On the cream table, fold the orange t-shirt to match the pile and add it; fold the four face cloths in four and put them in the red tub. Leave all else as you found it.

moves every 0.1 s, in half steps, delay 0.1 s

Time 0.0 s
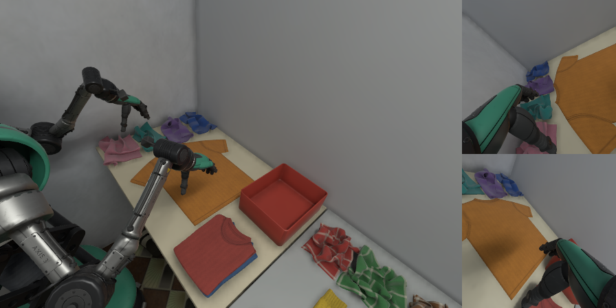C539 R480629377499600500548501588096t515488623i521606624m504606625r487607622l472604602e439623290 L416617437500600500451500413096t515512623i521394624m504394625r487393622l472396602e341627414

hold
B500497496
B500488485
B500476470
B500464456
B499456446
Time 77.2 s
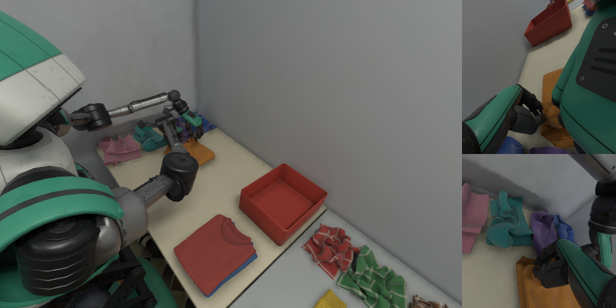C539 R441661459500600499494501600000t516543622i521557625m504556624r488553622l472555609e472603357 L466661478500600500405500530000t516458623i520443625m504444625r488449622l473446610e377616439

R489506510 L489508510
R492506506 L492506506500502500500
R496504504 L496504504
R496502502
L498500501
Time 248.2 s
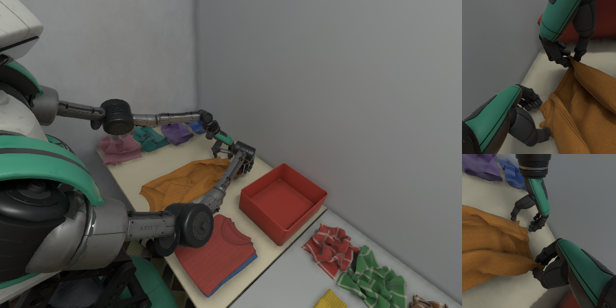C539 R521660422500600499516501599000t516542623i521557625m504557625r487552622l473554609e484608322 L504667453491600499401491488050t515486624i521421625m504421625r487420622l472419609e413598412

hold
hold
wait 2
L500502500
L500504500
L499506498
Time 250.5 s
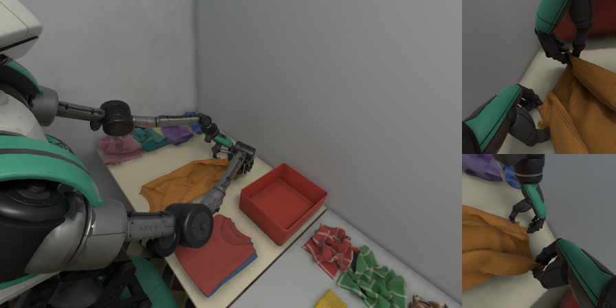C539 R521660422500600499516501599000t516542623i521557625m504557625r487552622l473554609e484608322 L504670453496600499401496488048t515485624i521422625m504421625r487421622l472420609e411600412

Lt501481497i500510499m500505499r500505500
Lt501483496i500511498m500506499r500504500l501503500
L496506500i500509499m500506500r500505500l501505500
Lt500498500i500505500r500505500l500506500
Lt500504502i500500501r500505500l500505500
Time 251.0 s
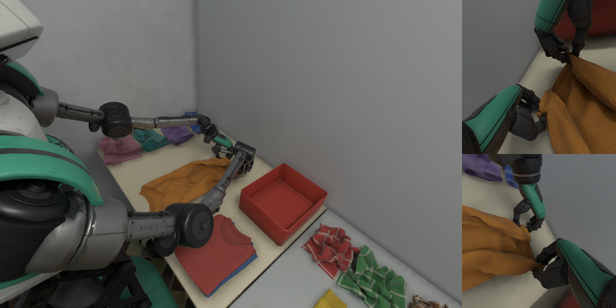C539 R521660422500600499516501599000t516542623i521557625m504557625r487552622l473554609e484608322 L504670453496600499401496488017t516464620i521435624m504429624r487430622l473428609e411600412

L497506499t499506503m500502501r500504500l500504500
Lt499505502r500504500l500504500
Lt500504502
Lm500501501r500502500l500503500
Ll500501500
L495508498t500503500i500498500r500498500l500498500
Lt500505500i500496501m500498500r500494500l500493500
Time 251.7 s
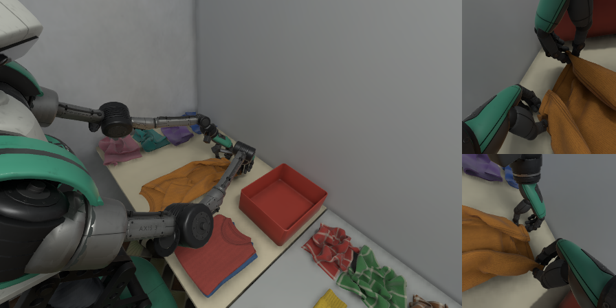C539 R521660422500600499516501599000t516542623i521557625m504557625r487552622l473554609e484608322 L504670453496600499401496488022t515471624i521435625m504432625r487437622l472435609e411600412

Lt500506500i500495500r500492500l500492500
Lt500506501i500495501m500497501
L496506500t500505501i500495501
Lt500500501i500497501r500502500l500502500
Lt501491498i500501500m500501500r500506500l500506500
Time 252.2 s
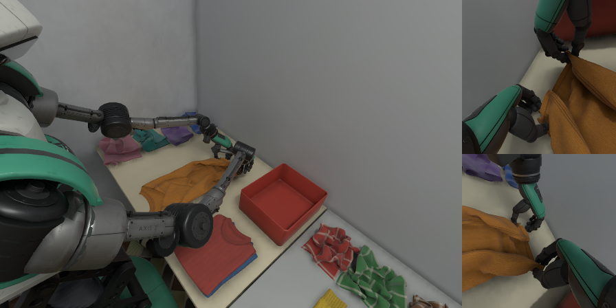C539 R521660422500600499516501599000t516542623i521557625m504557625r487552622l473554609e484608322 L503670453496600499401496488032t515477625i521431625m504430625r487429622l472427609e410601412

Lt501483496i500506499m500503499
Lt501482495i500508498m500505499
Lt501487496
L495506498t501492498i500506499m500504500r500502500l500502500
hold
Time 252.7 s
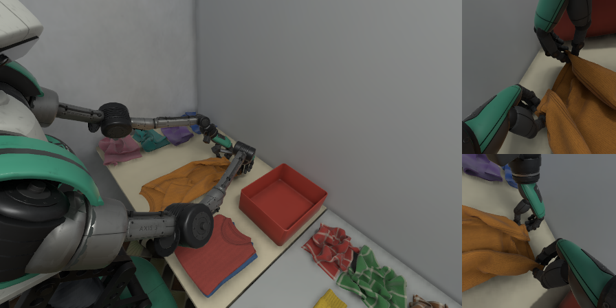C539 R521660422500600499516501599000t516542623i521557625m504557625r487552622l473554609e484608322 L503670453496600499401496488007t516459620i521438623m504434624r487435622l472433609e410601412

Lt500496499i500503500m500502500r500503500l500503500
L496506500t500495499i500504499m500503500r500503500l500503500
Li500505499r500503500
Lt500495499l500502500
Lt500495498i499506499m500502500r500502500l500502500
L495508498t500494498m500502500r500502500l500502500
Li500507499m500502500r500502500l500502500
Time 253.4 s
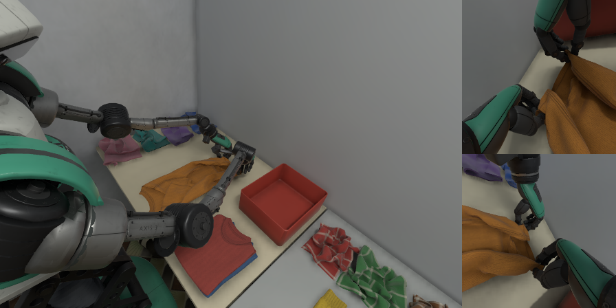C539 R521660422500600499516501599000t516542623i521557625m504557625r487552622l473554609e484608322 L503670452496600499401496488002t516456621i521440624m504439624r487440622l472438609e410602412

Lt501493498m500502500r500502500
L493508499l500502500
L493508499t501492497i499508497m500502499r500502500
L495508498501500502500m500502499l501502500
hold
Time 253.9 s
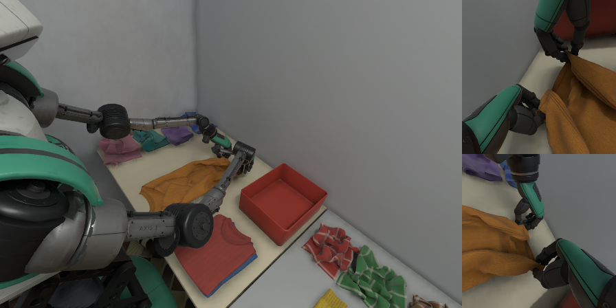C539 R521660422500600499516501599000t516542623i521557625m504557625r487552622l473554609e484608322 L503670452496600499401496488000t516456621i521440624m504441624r487443622l472441609e409602412

Lt501492497m500502500r500501500
hold
Li500509498
hold
Lm500502499
L496508500t501491496r500501500l500501500
hold
R498498501 L494504501
R498496501 L491498500
R494494501500502500500 L487488502500502500500
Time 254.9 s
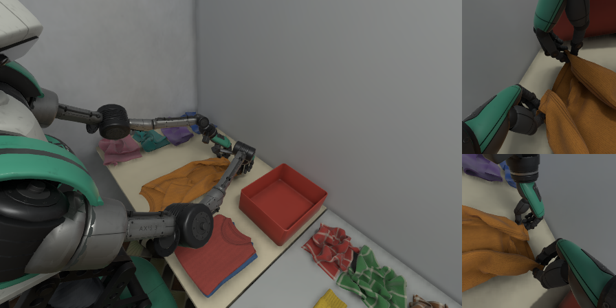C539 R521660422500600499516501599000t516542623i521557625m504557625r487552622l473554609e484608322 L502670452496600500401496487000t516456621i521440625m504443624r487445622l473443609e408603413

R492492502 L487474502
R487488502500502500500 L485464501501502497500i499509497
R485484501 L482458500501502497500
R484484499502502499500 L478458500499504498500
R484484499 L479456499498504496500
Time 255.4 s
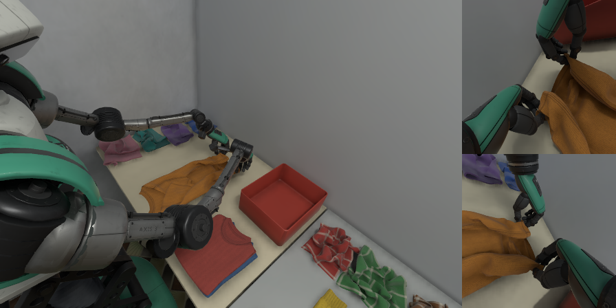C539 R518657422500600499518501598000t516542623i521557625m504557625r487552622l473554609e484610320 L498663453498600500401498489000t516456621i520440625m504443624r487445622l473443609e400608415

R481482498 L477460498
R476478496501500502500 L474462493500502496500
R471472492503500501500e505510478 L468462489500502496500
R467466487504500500500e507510470 L462462486500504496500
R461464484506500499500 L457462481500504496500
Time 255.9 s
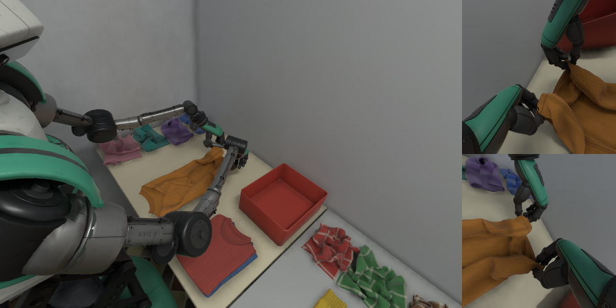C539 R512652421500600501518499598000t516542623i521557625m504557625r487552622l473554609e484612316 L492653451502600500400502491000t516456621i520440625m504443624r487445622l473443609e389612417

R457464481506500499500 L454462476500502496500
R458470478504500500500 L452466475500502496500
R459472476504500500500 L454470474500502496500
R459476476506500499500 L454476471500504496500
R458480474506498499500 L455478469499504494500
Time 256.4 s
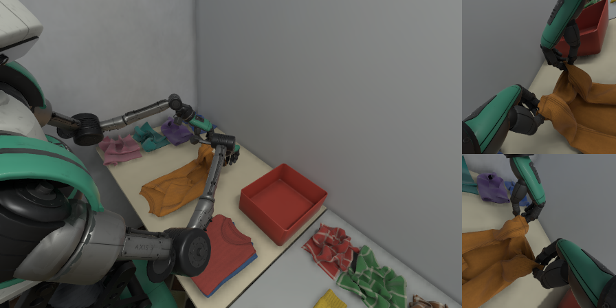C539 R502644416502600506518493598000t516542623i521558625m504557625r487552622l473554609e483617307 L480644445506600501400506493000t516456621i520440625m504443624r487445622l473443609e375617417

R457484472506498499500 L453480468499504494500
R456486470507498501500 L450482467499504494500
R457486468507496501500 L449484465499504494500
R457488468506496499500 L451486464499504494500
R460492469506496499500 L455488464499502494500t501491497
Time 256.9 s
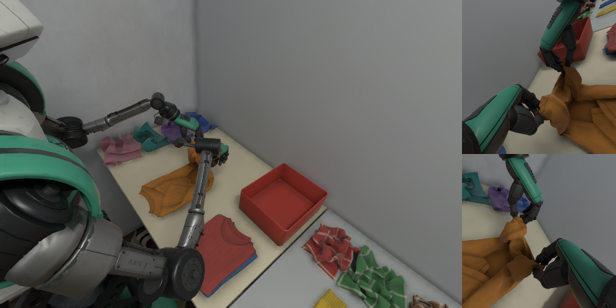C539 R491640409502599513516487598000t516542623i521558625m504557625r487552622l473554609e481621298 L468640437512599501401512497000t516456621i520440625m504443624r487445622l473443609e360620414

R462496470506498499500 L459492467499502494500
R468498471508498498500 L462498470499500494500
R469502473508500498500 L465504470500500491500i500510497m500502500l500501500
R469508473509500500500 L466508472500500491500t501490496r500501500
R471514472509500500500 L465514470500502491500
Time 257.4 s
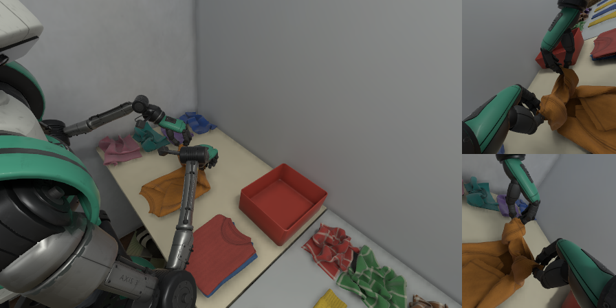C539 R482639402503598520515480597000t516542623i521558625m504557625r487552622l473554609e477624288 L459639429520598501402520497000t516455622i520440625m504443624r487445622l473443609e347621409

R471518472511500499500 L468516471500502491500i500511496m500502499
R471518474511500499500 L471520472500500491500
R475518477508500498500 L473518478500500491500
R479518479506500499500 L475518481500500491500
R484514486506498499500 L481514485
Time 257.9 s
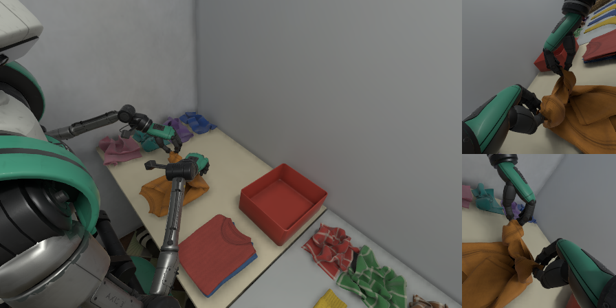C539 R475644396504596528515472595000t516542623i521558625m504557625r487552622l473554609e471626277 L451643423528596501404528498000t516455622i521440625m504444624r487446622l473444609e335620401

R490510489 L487512488500500496500
R495506494502500499500
hold
L500500500
hold
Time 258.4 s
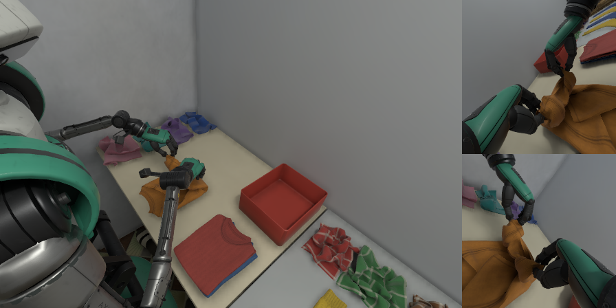C539 R473646394505595530514469594000t516542623i521558625m504557625r487552622l473554609e470626274 L449645421530595501405530498000t516455622i521440625m504444624r487446622l473444609e332620399

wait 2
R496504497503500501500 L496504496499500498500
R491510491506500499500 L489510492500500496500
R485518483508500498500 L482520487500500491500
R480524478510500497500 L477526480501500488500
R477532476513500498500 L472532476500500487500
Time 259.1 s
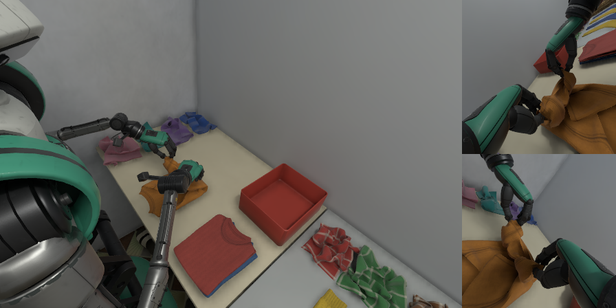C539 R471648392505594534514466593000t516542623i521558625m504557625r487552622l473554609e466626269 L447648419534594501406534497000t516455622i521440625m504444624r487446622l473444609e327618395

R474534475514500497500 L470534475500500487500
R473534473514500497500 L471534477500500487500
R477530476513500498500 L473532478500502487500e462476483
R482524482511500499500 L479524484499502489500e473480491
R489516487 L486516489499500494500e481484498
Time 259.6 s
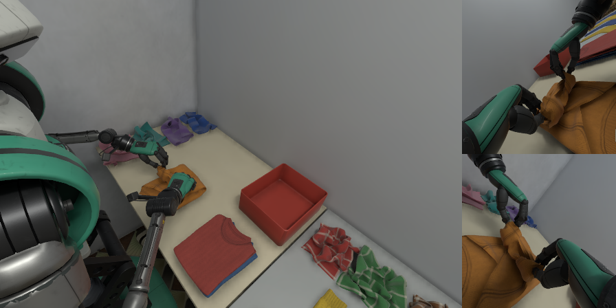C539 R465656387507589545514455588000t516543623i521558625m504557625r487552622l473554609e458625259 L440656413545589501411545498000t516455622i521440625m504444624r487446622l473444609e317613390

R495508494 L494508496
R499504498502500499500
hold
hold
hold
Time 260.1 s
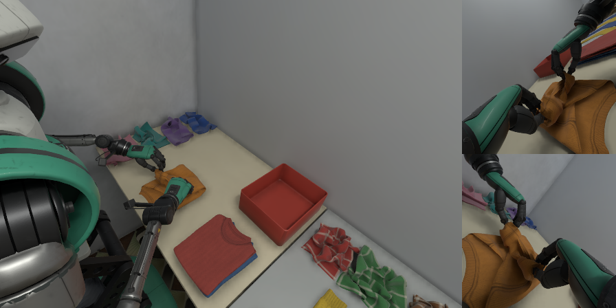C539 R464657386507588547513452587000t516543623i521558625m504557625r487552622l473554609e456625257 L439657412546589501411546498000t516455622i521440625m504444624r487446622l473444609e316612390

R498502496 L496502496501500497500
R495506494504500500500 L494506492501502493500
R489512487509500500500 L489510487501502488500e484476517
R488516484513500498500 L484516490500500487500e482474518
R487518482513500498500 L479520488501500488500e484484495
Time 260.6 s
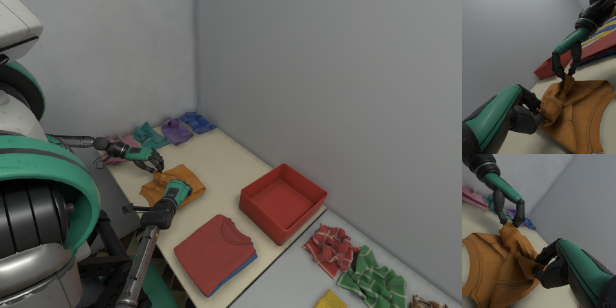C539 R463659384508585551513448584000t516543622i521558625m504558625r487552622l473554609e453625254 L437659410552585501415552498000t516455622i521440625m504444624r487446622l473444609e313608393

R487518482513500498500 L479520490501500488500e489500470
R488514486510500497500 L485514492501500488500e497514448
R490512489508500498500 L490510494500500491500e502520445
L496504496e503514465
R499502498 L499502498e500506487
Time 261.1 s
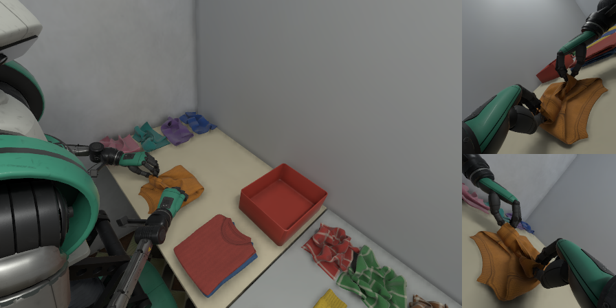C539 R460662381509581558512441580000t516543622i521558625m504558625r487552622l473554609e447623251 L434662408559581501419559498000t516455622i521440625m504444624r487446622l473444609e312610383

Le499502498
Le500500500
hold
R500498500498498501500t501510496i499491497m500497498r500502500l499501500 L500498500501498502500t500493497i499509497m500501500r500499500l499499500e496492513
R500498500494498501500t500499500i500499499m500503500r500509501l499507500 L498496501500498504500t500504501i499502499m500495501r500493501l499493500e492480538
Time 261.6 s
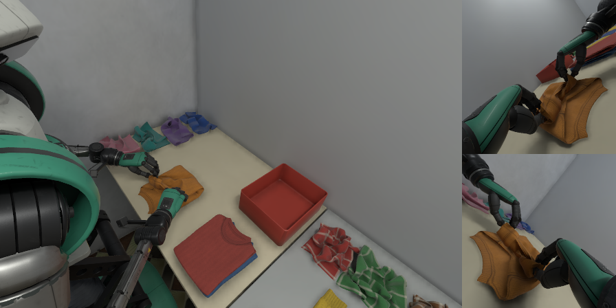C539 R460662381508581558512442580000t516543622i521558625m504558625r487552622l473554609e447623251 L434662409558581501419558498000t516455622i521440625m504444624r487446622l473444609e312610384

R502496499494500501500t499486502i500509500m500510500r500516500l500511500 L498494501501498506500t499517502i500493499m500489501r500488500l500490500e490476543
R500496500496500500500t499481502i500512500m500511500r500512500l500512500 Lt499521503i500490500m500487501r500485500l500487500e495484527
Rt499482501i500512500m500510500r500509499l500508500 L500498500500500500500t499518502i500490501r500491499
Rt500491500i500505500m500504500r500505500l500508500 Lt500509501r500495500l500493500
Rr500504500 Lt500502500i500499500
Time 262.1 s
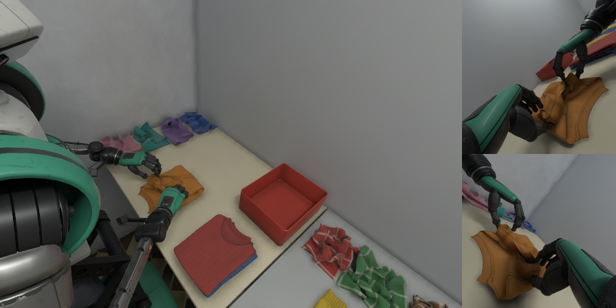C539 R460662381508583555512444582032t515523624i521570625m504570625r487568621l472569609e449623251 L434661409556582502418557498032t515477625i521430626m504430625r487431621l472429609e311607388

hold
hold
R502490499498500501500t500501500 L501492502500506500500
R504480498496500500500 L499484503500512500500
R505470497494500501500 L498474505500518500500
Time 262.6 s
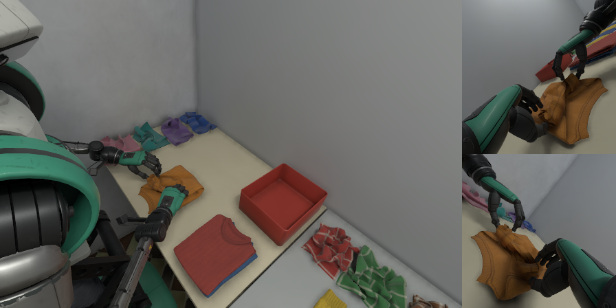C539 R461660380508584554512446583031t515524624i521570625m504570625r487571622l472572609e450623251 L434660409557582500418557501031t515476624i521430625m504430625r487430622l472427610e311607390

R505464497492502502500 L498470505499520498500
R505466497494502501500 L499470507499520498500
R504474498494500501500 L498478505499516498500e503492523
R502486499 L499488503e502492517
Le501496506
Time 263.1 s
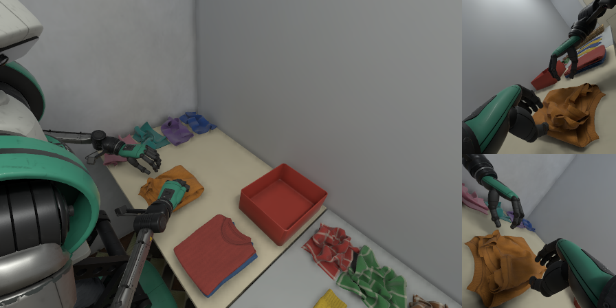C539 R462654380507587549513450586031t515524624i521570625m504570625r487571622l472572609e454622251 L433654410557582492419557512031t515476624i521430625m504430625r487430622l472427610e311605394

hold
hold
hold
hold
R502500504 L501500502
R503500505 L503500505 B498499500
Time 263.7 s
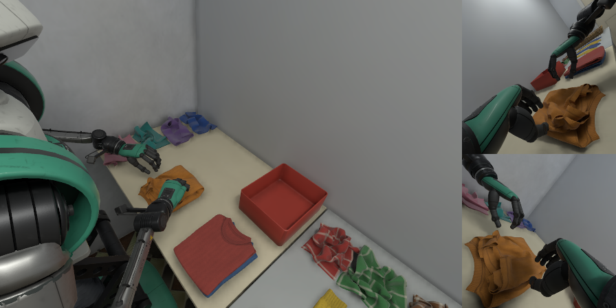C539 R462654380507587549513450586031t515524624i521570625m504570625r487571622l472572609e454622251 L433654410557582492419558512031t515476624i521430625m504430625r487430622l472427610e311605394

R504498509 L503500510 B496498500
R504498512 L504498512 B494497499
R503498514 L503498514 B493496499
R505500520 L505500520 B491495499
R507498523 L504500522 B490494499
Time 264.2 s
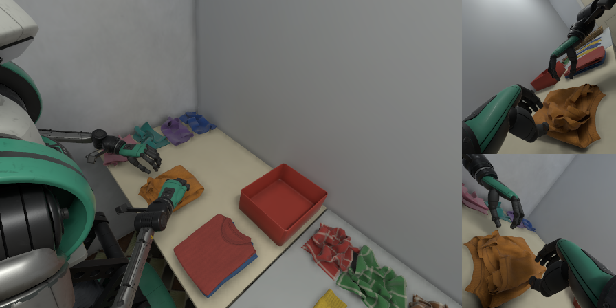C539 R462654380507587549513450586031t515524624i521570625m504570625r487571622l472572609e454624251 L433654410557582491419557512031t515476624i521430625m504430625r487430622l472427610e312606393

R508500525 L508498525 B489493499
R507498528 L507498528 B488493499
R508498530 L508498530 B487492499
R509498531 L507500532 B486492499
R510498533 L508500534 B485491499
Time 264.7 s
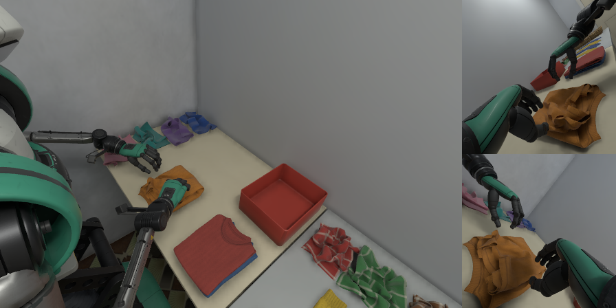C539 R462654380508587549513450586031t515524624i521570625m504570625r487571622l472572609e454627251 L433654410557582491419558513031t515476624i521430625m504430625r487430622l472427610e313607389

R510500533 L510500533 B485492498
R508500534 L508498534500498500500 B485491498
R511500535 L510498533 B485491499
R511498535 L509500536 B485491499
R510498533502498499500 L510498533 B485492498
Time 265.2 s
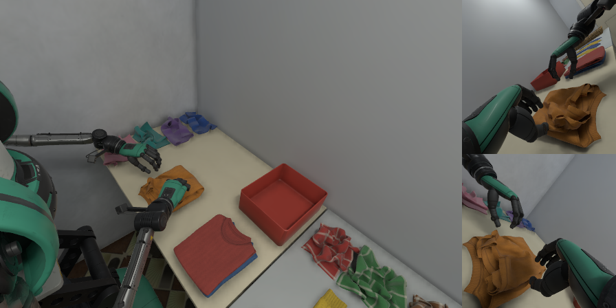C539 R462654380508587549514450586031t515524624i521570625m504570625r487571622l472572609e453629251 L434654410557582491419557512031t515476624i521430625m504430625r487430622l472427610e315609384

R507498532 L507498532 B485492498
R509500531 L506500530 B486492499
R507498528 L507500528 B488492499
R509500527 L508500525 B489493499
R507500523 L508500525 B490494499
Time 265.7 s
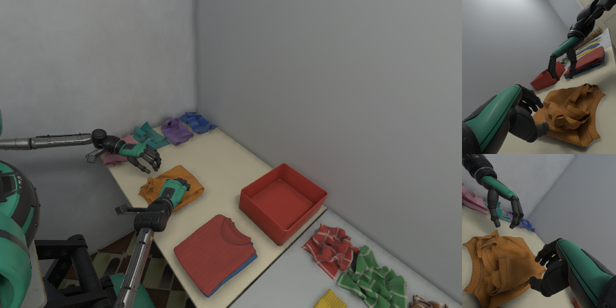C539 R462653380508586550513450585031t515524624i521570625m504570625r487571622l472572609e452630251 L434654410557582491419558513031t515476624i521430625m504430625r487430622l472427610e317611380

R506500521 L505500520500498500500 B491495499
R502498517 L504500516 B492496499
R504498513 L504498512 B494497500
R504500509 L503498510 B496498500
L502500508 B498498500
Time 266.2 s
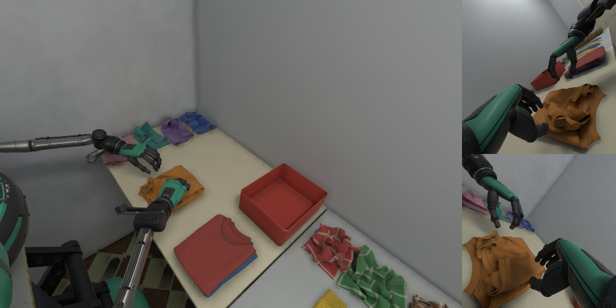C539 R462653380508586550513450585031t515524624i521570625m504570625r487571622l472572609e452630251 L434654410557582491419558513031t515476624i521430625m504430625r487430622l472427610e318612378

hold
hold
hold
R492498497494500501500t500498500i500502500m500502500r500502500l500502500 L497498495501500506500t500501500i500499500m500499500r500499500
R484498495487500502500t500496500i500503500m500503500r500503500l500504500 L496496491502498513500t500503500i500497500m500498500r500497500l500498500
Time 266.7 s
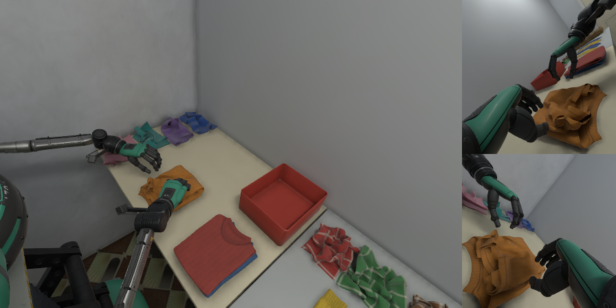C539 R462654380508587549513450585031t515524624i521570625m504570625r487571622l472572609e452630251 L434654410557582491419557512031t515476624i521430625m504430625r487430622l472427610e318611378

R474496493479500504500t500493500i500507500m500507500r500507500l500507500 L492494484504498521500t500507500i500493500m500493500r500492500l500493500
R469498491475500504500t500497500i500503500m500503500r500502500l500503500 L491492478504496527500t500502500i500498500m500498500r500497500l500498500
R466496490473498504500t500494500i500506500m500506500r500506500l500506500 L490492476504496530500t500506500i500494500m500494500r500494500l500494500
R470498488473498504500t500498500i500502500m500502500r500502500l500502500 L491494478503496528500t500502500i500498500m500498500r500499500l500498500
R476500492478500504500t500494500i500505500m500506500r500506500l500506500 L493498481502494526500t500507500i500493500m500494500r500494500l500493500
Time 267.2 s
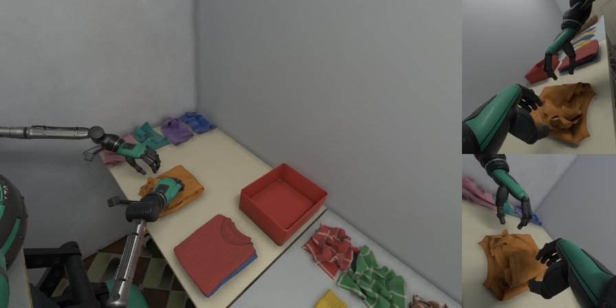C539 R455654377505595532514467593045t515517624i521577625m504577625r487577622l472580610e451631256 L431653406539592495409539512043t515482624i521424625m504424625r487423622l472421610e314596390

R481504494481500503500t500498500i500502500m500502500r500502500l500502500 L495502485503492523500t500502500i500499500m500499500r500499500l500499499
R484510495481500503500t500496500i500504500m500504500r500504500l500504500 L495508485503488523500t500505500i500496500m500496500r500495500l500496499
R486512494483500502500i500502500m500502500r500502500l501501500 L497514486500488522500t500502500i500499500m500498500r500498500l500499500
R487512496486500503500t500497500i500503500m500502500r500503500l501502500 L498514487501486520500t500503500i500497500m500497500r500497500l500497500
R489514496487500502500 L497514490500488518500
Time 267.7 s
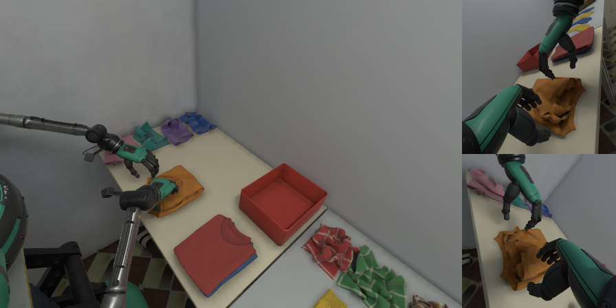C539 R451656375503599516515483597054t515512624i521581625m504582625r487582622l472584610e451631261 L429656402519598499402519504053t515487624i521419625m504419625r487418622l472416609e316593393

R492512497490500503500i500501500r500501500 L496512493500490513500
R495508498494500501500 L498508496500492509500
R497504499 L501504497
hold
R500500500
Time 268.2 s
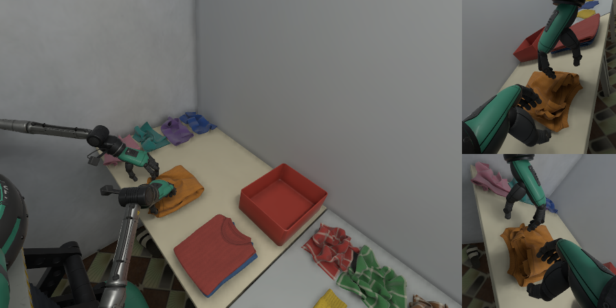C539 R449658374502599510515490598056t515511624i521583625m504582625r487583622l473585610e450631263 L428658401511599500401511497056t515489624i521418625m504418625r487417622l472415609e317596392

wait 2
R500504500 L497506499
R500510500 L497512499
R499520498 L497520499
R501526497503500501500 L500524500
R501530497 L499528498
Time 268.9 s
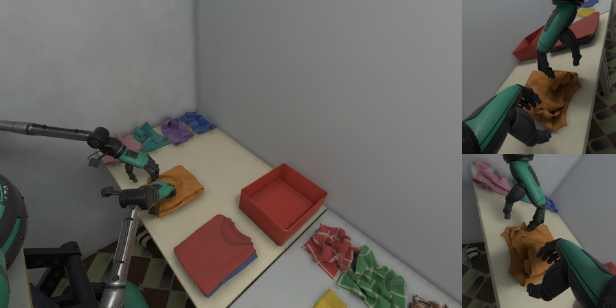C539 R449661374502599510515489598056t515511624i521583625m504582625r487583622l473585610e450631262 L428661401511599500401511498056t515489624i521418625m504418625r487417622l472415609e317598391

R501528497 L497528499
R499522498 L497522499
R499516498 L498516501501502497500
R500508500 L500508500
L500504500500500500500
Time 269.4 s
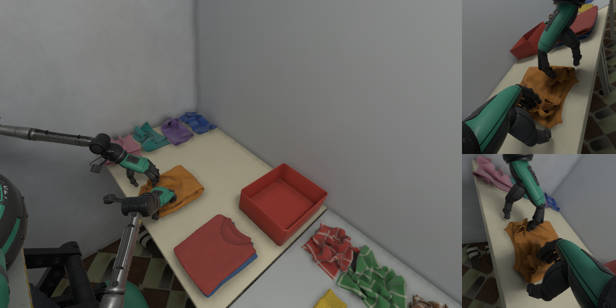C539 R449667374501599512515488598056t515511624i521583625m504582625r487583622l473585610e449631260 L428666401512599500401512498056t515489624i521418625m504418625r487417622l472415609e317600390

hold
hold
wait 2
R500502500 L500500500
R500504500 L500504500
R500506500 L500506500
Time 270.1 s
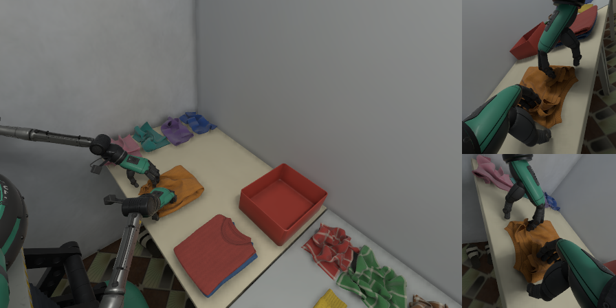C539 R449667374502599512515488598056t515511624i521583625m504582625r487583622l473585610e449631260 L428667401512599500401512498056t515489624i521418625m504418625r487417622l472415609e318600390

R500506500 L500506500
R500506500 L500506500
R500506500 L502506499
L502506499
R500504500 L502504499
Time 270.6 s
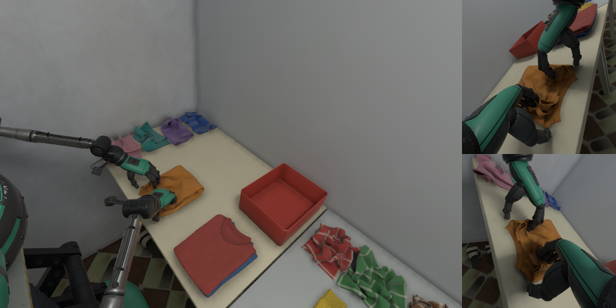C539 R449669374502599512515488598056t515511624i521583625m504582625r487583622l473585610e449631260 L428669401512599500401512498056t515489624i521418625m504418625r487417622l472415609e318601389

R500504500 L500506500m501499500
R500506500m500501500
R500506500500500500500 L500504500
hold
Lm500499500
Rt501500500 Lr501499500
Rt501500501
Rr501499500 Li500499500
Rm500501501
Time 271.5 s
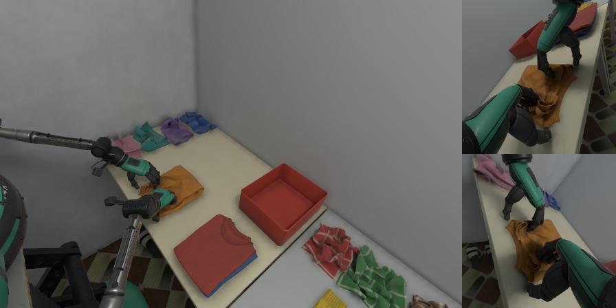C539 R449669374502599512515488598057t514511625i521583625m504583625r488583622l473585610e449631260 L428669401512599500401512498057t515489624i521417625m504417625r488416622l472415609e318601389

R500506500t501501500r500496500l500497500 L501504502t500499500i500501500r500504500l500504500
Rt501506500i500497500m500498500r500494500l500494500 L503504501t501494500i500504500m500501500r499506500l500505500
R501504502t501514499i500493500m500496499 Lt501486499i500507500m500503500
Rt502522497i500489499m500494499r500497500 Lt501478497i500511499m500506500r500504500l500502500
Rt501519497i500489499m500493499r500496500l500497500 Lt500503500i500501500m500502501r500499500l501498500
Rt500505499i500494499m500494500r500493500l500494500 Li500498500r500498500
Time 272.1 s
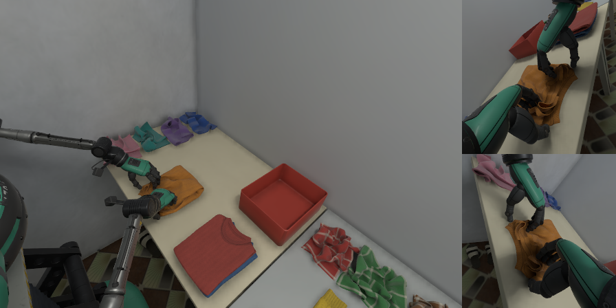C539 R449669374502599512515488598035t516527623i521575625m504579625r488577622l473579610e449631260 L429669401512599500401512498035t516473623i521424625m504421625r487422622l472420609e319602389

R499504498t499497501i500497500m500495500r500492500l500492500 L497504499i500495500r500497500
Rt499494501m500496500r500493500l500493500 Li500496500m500499500l500499500
Rt500495501m500497500 Lr500499500
R502504499
Rt500497501i500500501
